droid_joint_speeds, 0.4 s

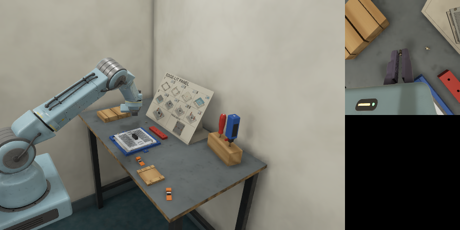R joints -6 60 29 84 -126 -9 -93, 678 357 878, 37 62 -69, 87 -50 1, 7. Torso joints 529. Base. Camera 71 -796 1481, 55 72 -43, 81 -59 4

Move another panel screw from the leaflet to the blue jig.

[0.48, 0.35, 0.67, 0.39, -0.35, 0.68, -0.54, 1.00, 0.001, 0.000, 0.000, 0.000]
